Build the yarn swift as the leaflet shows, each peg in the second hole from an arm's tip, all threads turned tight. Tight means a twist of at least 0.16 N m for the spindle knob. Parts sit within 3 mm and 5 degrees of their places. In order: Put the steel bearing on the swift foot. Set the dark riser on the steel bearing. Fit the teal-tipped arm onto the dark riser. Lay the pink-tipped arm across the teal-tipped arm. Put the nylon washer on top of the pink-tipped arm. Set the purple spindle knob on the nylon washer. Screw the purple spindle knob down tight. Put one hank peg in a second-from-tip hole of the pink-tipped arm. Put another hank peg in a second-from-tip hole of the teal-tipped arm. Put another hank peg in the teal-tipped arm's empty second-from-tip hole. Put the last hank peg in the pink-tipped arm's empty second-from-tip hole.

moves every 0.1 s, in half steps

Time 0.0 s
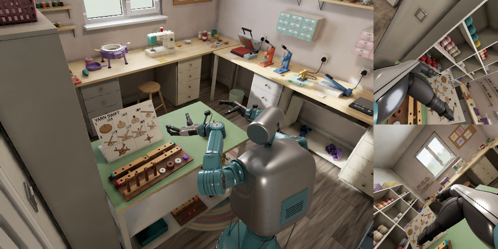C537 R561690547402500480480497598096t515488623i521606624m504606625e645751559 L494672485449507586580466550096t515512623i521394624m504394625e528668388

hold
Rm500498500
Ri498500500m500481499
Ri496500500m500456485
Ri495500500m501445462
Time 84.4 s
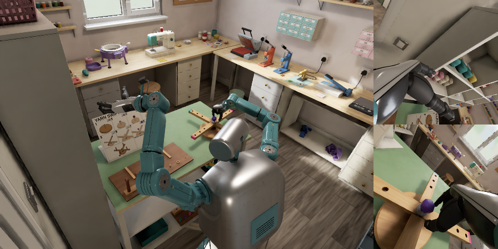C537 R561746602500600499438500579028t515518624i515577626m506544574e638712544 L428622456441507580574466558096t515512623i521394624m504394625e477657377

R447500508500490500500i500498500
R445502465502490500500e473492508
R476500446502492500500i500501500
R518500451500492500500t507507500
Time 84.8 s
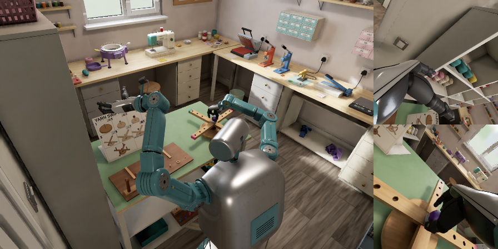C537 R554746595500600500433500574029t514516624i515576625m506544574e633711546 L427622456440507580574466558096t515512623i521394624m504394625e477656377

R551502494500492500500t503503500
R555500537500492502500t501501500
R523502556498494500500
R476502544498494500500i500494500
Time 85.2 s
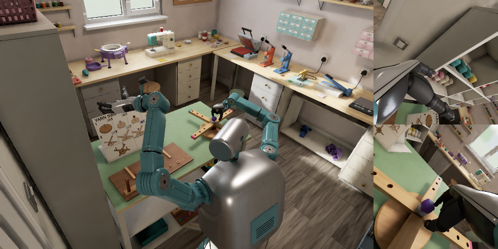C537 R562746601499600499429500570028t516518624i515578625m506544574e638712544 L428622456441507580574466558096t515512623i521394624m504394625e477657377

R446500503t499500500i500498500
R447500461
R483498442t504503500e521494494
R522500454t507507500
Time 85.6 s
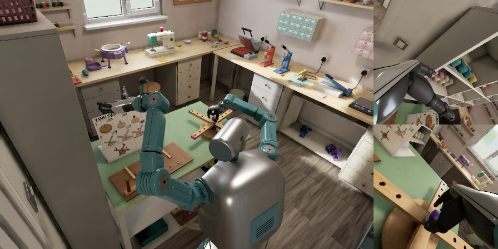C537 R555746595500600500428500569029t514516624i515576625m506544574e634712546 L427622456440507580574466558096t515512623i521394624m504394625e477656377

R550500498t502503500i500501500
R553500539t500501500
R521502556i499495500
R476502544i500494500
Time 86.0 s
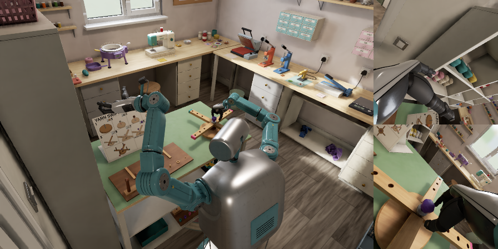C537 R561746602499600499428500569028t515518624i515577626m506544574e638713544 L428622456441507580574466558096t515512623i521394624m504394625e477657377

R448500502i500498500
R447500461
R481498444t504502500e516494495
R520500454t507507500i500501500e543494488
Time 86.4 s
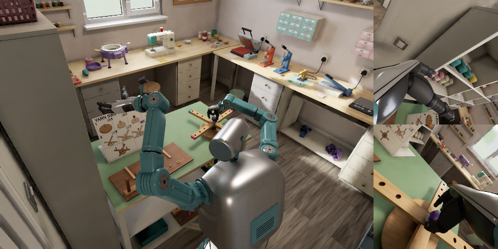C537 R555746595500600499428500569029t514516624i515576626m506544574e634712546 L427622456440507580574466558096t515512623i521394624m504394625e477656377

R550502496t502503500
R553500539t500501500
R521502558i499495499
R478502544i500493499
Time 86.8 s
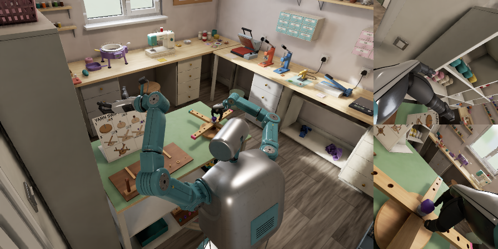C537 R561746602499600499428500569027t515518624i515577625m506544574e638712544 L428622456441507580574466558096t515512623i521394624m504394625e477657377

R448500502i500498500
R443500463
R461500463i500501500
R479500484t507508500
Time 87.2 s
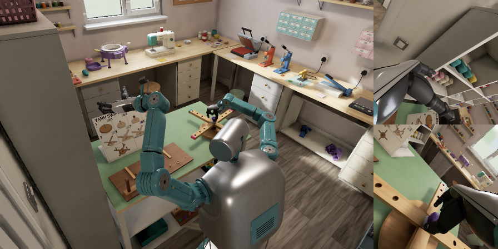C537 R552746598500600499428500569032t514513624i515576625m506544574e632712546 L428622456440507580574466558096t515512623i521394624m504394625e477657377

Rt504507500
Rt502507500
R504500496
R520500480
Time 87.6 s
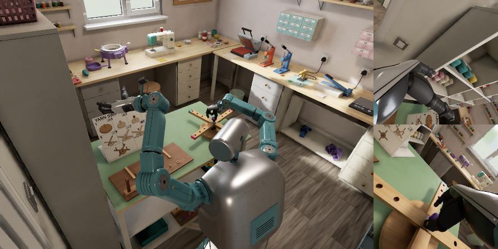C537 R552746597500600499428500569026t517519625i515576625m506544574e632712546 L427622456440507580574466558096t515512623i521394624m504394625e477657377

R541500471e551496484
R554500501t498499500
R551500538t498497500
R519502558i499494500
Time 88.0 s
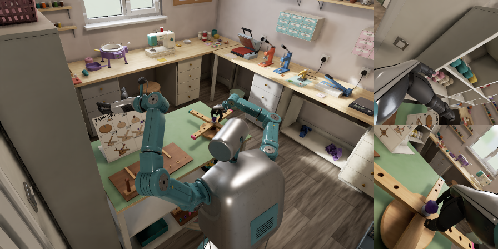C537 R562746600499600499428500569028t516519624i515579625m506544574e639712544 L427622456441507580574466558096t515512623i521394624m504394625e477657377

R476502544i499493500
R448500502i500498500
R447500461
R481498444i501501500
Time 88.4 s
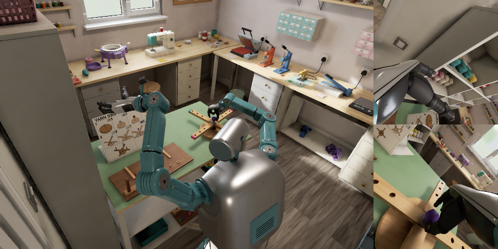C537 R554746598500600499428500569032t512513624i515575625m506544574e632712546 L428622456441507580574466558096t515512623i521394624m504394625e477657377

R520500454t506507500i500501500
R550502496e545498486
R553500539t501501500
R521502558i499495500
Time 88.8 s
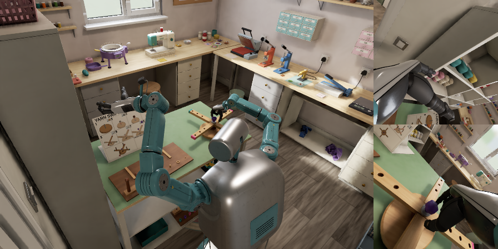C537 R562746600499600499428500569029t516518624i515579625m506544574e639712544 L427622456441507580574466558096t515512623i521394624m504394625e477657377

R476502544i500493500
R448500502t499500500i500498500
R447498461
R481498444i500501500
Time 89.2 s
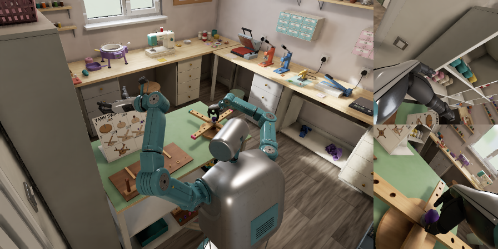C537 R554746598500600499428500569032t512513624i515576625m506544574e632712546 L428622456441507580574466558096t515512623i521394624m504394625e477657378

R520498454t506507500
R552500498t503503500
R553500539t501501500e525496490
R521504558
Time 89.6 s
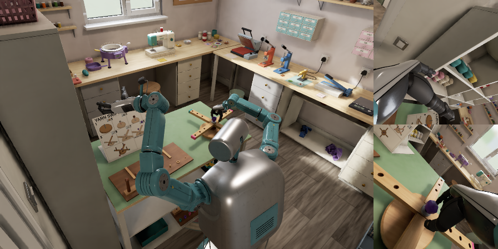C537 R562746600499600499428500569029t516518624i515579626m506544574e639712544 L427622456441507580574466558096t515512623i521394624m504394625e477657377

R476502544t500499500i500493499
R448500502i500498500
R447498461
R481498444t503503500
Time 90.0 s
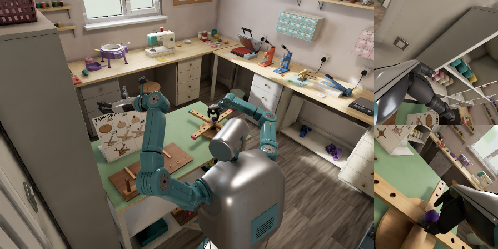C537 R554746598500600499428500569032t513513624i515576625m506544574e632712546 L428622456441507580574466558096t515512623i521394624m504394625e477657378

R522500454t505507500
R552500498
R553500541t500501500
R521502558
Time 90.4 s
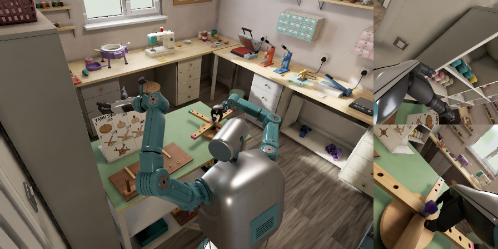C537 R561746598499600500428500569030t516518624i515581626m506544574e639712544 L427622456440507580574466558096t515512623i521394624m504394625e477657377

R476502544i500494499e457492512
R448500502i500499500
R447498459
R481498442
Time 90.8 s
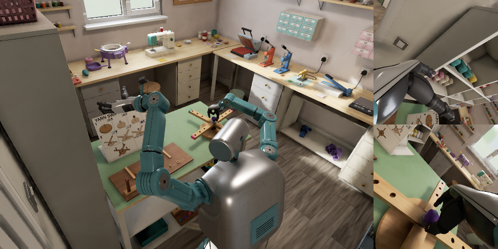C537 R554746598500600499428500569032t512513624i515576626m506544574e633711546 L428622456441507580574466558096t515512623i521394624m504394625e477657378

R520500454t507507500
R552500498t502503500
R555500541t500501500
R521502558
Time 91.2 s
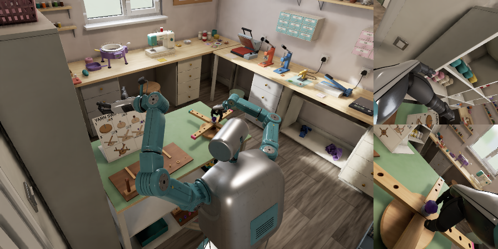C537 R562746600500600499428500569028t515518624i515579626m506544574e639712544 L427622456441507580574466558096t515512623i521394624m504394625e477657377

R476502544t500499500i500493499
R446500501i500498500e459490511
R447500459i500500499
R483498442t504503500i500501500
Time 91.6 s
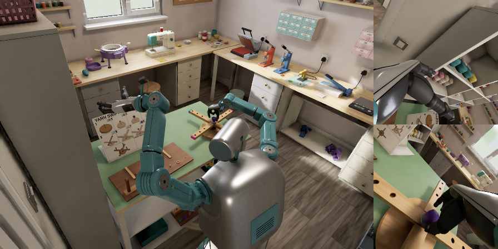C537 R554746598500600499428500569032t513513624i515575625m506544574e633711546 L428622456441507580574466558096t515512623i521394624m504394625e477657377

R522500454t506507500
R550500498t502503500
R553500541t500501500
R521502558t499500500
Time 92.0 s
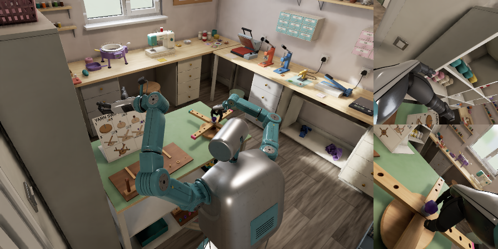C537 R562746600500600499428500569029t516518624i515579625m506544574e639712544 L427622456441507580574466558096t515512623i521394624m504394625e477657377

R476500544i499493500
R446500501i500498500
R447500461e482490504
R483500442i500501500
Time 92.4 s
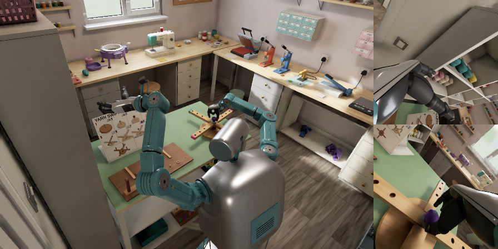C537 R554746598500600499428500569032t512513624i515576625m506544574e632711546 L428622456441507580574466558096t515512623i521394624m504394625e477657377

R522500454t507507500
R550502498t502503500
R553500541
R521502556
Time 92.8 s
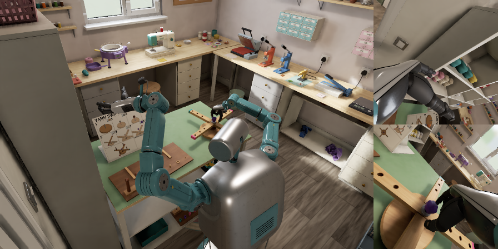C537 R562746600500600499428500569029t516518624i515579626m506544574e639712544 L427622456441507580574466558096t515512623i521394624m504394625e477657377

R476502544i500494499
R446500501i500498500
R447498465
R485498467
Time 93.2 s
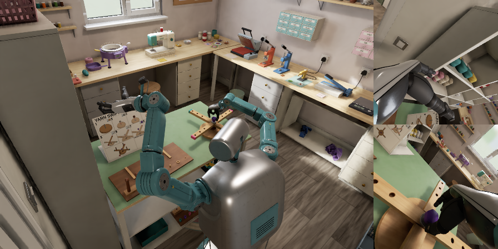C537 R554746599500600499428501569033t512512624i515576625m506544574e632712546 L428622456441507580574466558096t515512623i521394624m504394625e477657378

R521500490t507507500e527494492
R526500502t504506500
R512498501t501502500
R502500500t499500500
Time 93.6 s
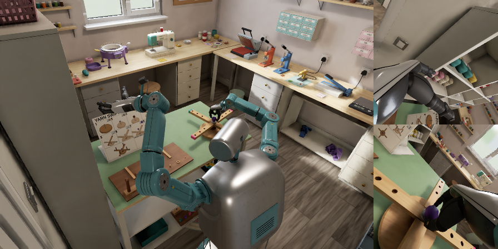C537 R557746599499600499428500569026t516518624i515576626m506544574e636711545 L428622456440507580574466558096t515512623i521394624m504394625e477657377

hold
hold
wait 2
R500500500500504500500
R500500500500508500500
